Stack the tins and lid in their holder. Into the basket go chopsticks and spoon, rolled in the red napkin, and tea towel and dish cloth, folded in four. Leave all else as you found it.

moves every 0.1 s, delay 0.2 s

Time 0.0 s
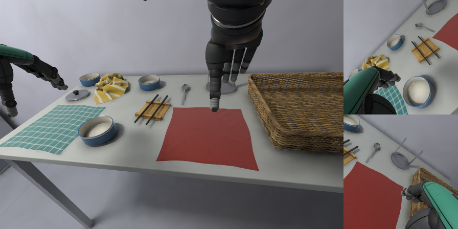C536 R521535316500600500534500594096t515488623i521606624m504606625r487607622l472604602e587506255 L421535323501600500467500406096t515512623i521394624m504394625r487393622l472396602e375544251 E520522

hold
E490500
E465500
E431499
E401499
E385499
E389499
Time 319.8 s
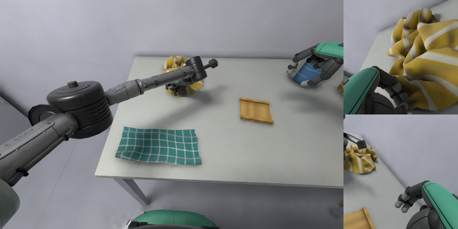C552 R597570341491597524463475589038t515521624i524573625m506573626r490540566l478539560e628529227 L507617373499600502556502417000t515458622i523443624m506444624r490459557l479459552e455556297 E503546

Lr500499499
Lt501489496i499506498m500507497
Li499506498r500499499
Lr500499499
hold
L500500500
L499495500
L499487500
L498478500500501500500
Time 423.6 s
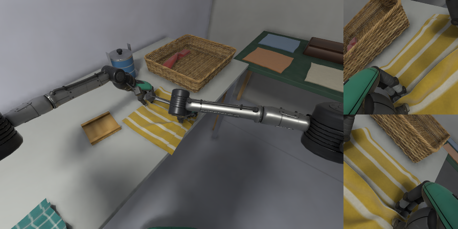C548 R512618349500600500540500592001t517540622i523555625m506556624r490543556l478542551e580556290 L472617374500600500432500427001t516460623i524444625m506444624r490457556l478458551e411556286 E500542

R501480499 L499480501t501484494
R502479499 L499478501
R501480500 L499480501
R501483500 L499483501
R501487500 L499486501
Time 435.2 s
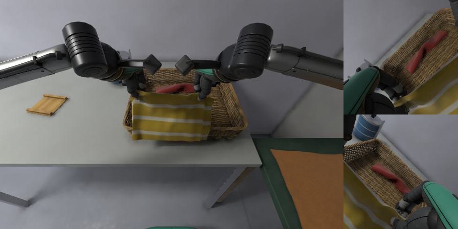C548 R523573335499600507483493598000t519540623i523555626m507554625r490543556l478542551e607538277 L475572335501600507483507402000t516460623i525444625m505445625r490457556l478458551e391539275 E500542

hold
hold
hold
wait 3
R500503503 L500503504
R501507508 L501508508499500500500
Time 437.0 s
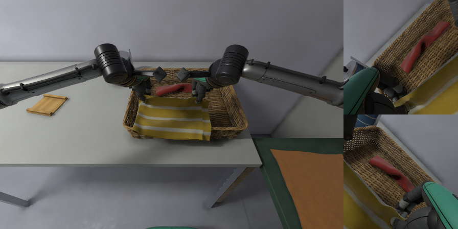C548 R524590349500600502483498598000t519540623i523555626m507554625r490543556l478542551e602545280 L476590349500600502482502402000t516460623i525444625m505445625r490457556l478458551e398546280 E500542

R501521513499500500500 L501522512499500500500e508504505
R501521513 L501521513
R501520514 L501520514499500500500
R500519515500500500500 L500518516
R501516518 L500516517
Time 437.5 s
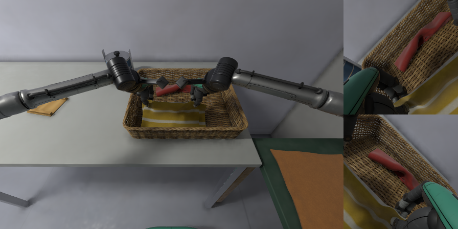C548 R525602356500600500483500598000t519540623i523555626m507554625r490543556l478542551e599548282 L477601356500600500482500402000t516460623i525444625m505445625r490457556l478458551e402549283 E500542

R500514519 L500514519
R500511519 L500510519501500500500
R500507517 L500507516
R500503513 L500504513
R500501509 L500502509
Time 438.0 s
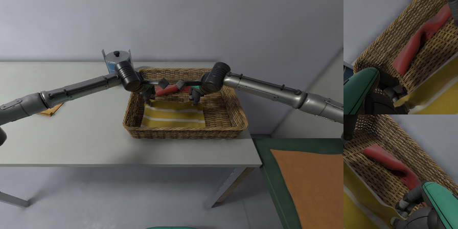C548 R525609366500600500483500598000t519540623i523555626m507554625r490543556l478542551e593551285 L477608366500600500482500402000t516460623i525444625m505445625r490457556l478458551e408552286 E500542

L500501505
R500500501
hold
hold
R500500500
R500502502 L500502502
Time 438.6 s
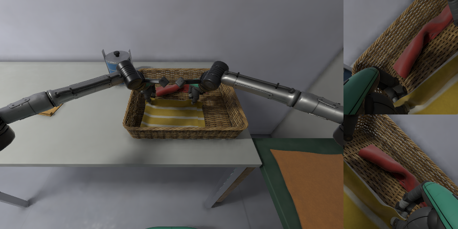C548 R525610368500600500483500598000t519540623i523555626m507554625r490543556l478542551e591551286 L477609369500600500482500402000t516460623i525444625m505445625r490457556l478458551e410552287 E500542

R500505505 L500505504
R501507506 L500507505
R501507505 L500507506
R500504503
hold
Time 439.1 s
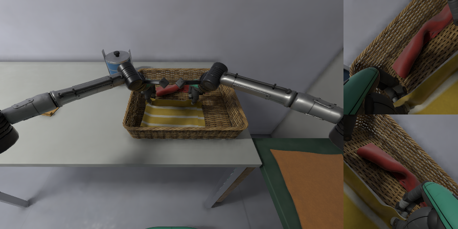C548 R525612371500600500483500599000t519540623i523555626m507554625r490543556l478542551e589552287 L477612371500600500482500402000t516460623i525444625m505445625r490457556l478458551e412553287 E500542

hold
hold
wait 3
L500501501
R501501501
hold
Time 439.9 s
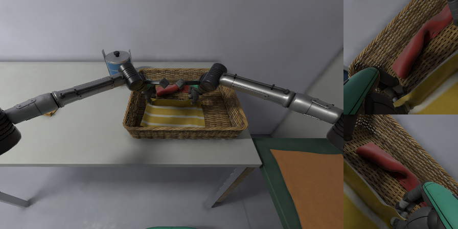C548 R525613371500600500483500598000t519540623i523555626m507554625r490543556l478542551e589553287 L477612371500600500482500402000t516460623i525444625m505445625r490457556l478458551e412554287 E500542

R500500500
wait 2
R500501501t497511495i499493497m499496497r500499502l500499501 L500500501t501490496i498505498m501504497r500500502l500500501
R500500502t496497499i500504499m499507499r500498506l500499503 Lt500504500i499495500m501494500r501503503l501502503
R500500502t496486501i501513500m500514501r500498505l501497506 L500500502t499514501i499487500m501487500r500502508l501502507
R500499502t496483502i500514500m500515501r500498507l501498505 L500499502t499517502i500487501m500486501r500501505l500501504
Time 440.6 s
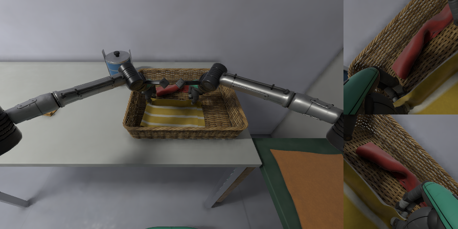C548 R525613371500600500483500598002t519540623i523556625m506556624r490542558l478541552e589553287 L477612372500600500482500402002t516460623i524443625m506443624r490458558l478459552e412554288 E500542

R500499502m500510501 L500499502r500500503l500501502
R500499502t499494500i500504500m500503500r500499504l500500502 L500499502t500505500i500497500m500497500r500500502l500500502
R500499502t500499500l500500502 L500499502t500501500
Rr500500501 L500499502r500500502
Rl500500502 Lr500500502l501500501
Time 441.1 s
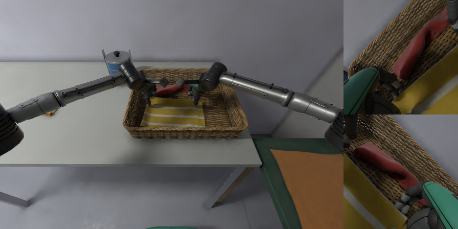C548 R525613373500600500483500598032t515524624i524570625m506570625r490540566l479539558e588553288 L477612373500600500482500402030t515476624i524431625m506430625r490460564l478461558e413554288 E500542

hold
R500500500
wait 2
R500496504 L500496504
R500490510 L500490510
R500481511 L500482511
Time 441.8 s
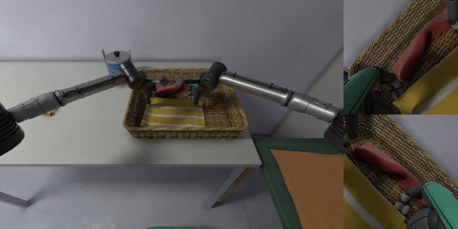C548 R525612373500600500483500598031t515524624i524570625m506570625r490540566l478539560e588553288 L477612374500600500482500402031t515476624i524431625m506430625r490460566l479461559e414553288 E500542

R500473507e499486505 L499475506e500486505
R501466501 L499467501
R502462496 L499463496
R503464490 L498465490
R504470484 L496470484
